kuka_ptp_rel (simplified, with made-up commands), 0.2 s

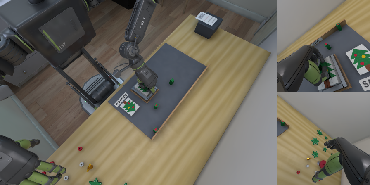R joints 90 64 -52 105 -104 97 -145, 479 -335 274, 0 0 -100, 100 0 0, 96, tips 15 -12 123, 21 106 124, 4 106 125, -13 107 122, -28 104 102. L joints 114 25 -125 111 60 -58 102, 503 73 57, 0 -5 -100, -100 -4 0, 4, tips 18 -33 107, 18 -59 109, 6 -45 62, -10 -42 56, -22 -42 51. Torso joints 374. Base. Camera 673 -151 672, -28 28 -92, 77 64 -4

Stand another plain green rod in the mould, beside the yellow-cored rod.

L: PTP_REL {A1 -0.43, A2 -0.06, A3 -0.09, A4 -0.09, A5 -0.51, A6 0.05, A7 0.28}
L: GRIP(2.9)
L: SET_thumb({thumb_x -1.8, thumb_y 5.2, thumb_z 2.2})
L: SET_index({index_x -0.8, index_y -4.3, index_z 2.6})
